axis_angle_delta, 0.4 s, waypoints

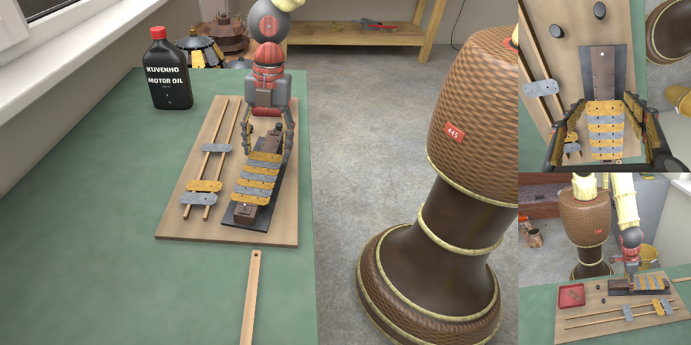R 660 -72 60, 5 9 -100, -88 48 0, 79. Camera 824 507 504, -18 -74 -65, -97 26 -2

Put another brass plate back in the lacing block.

position: 0.0 0.0 0.0; gripper: 8.9
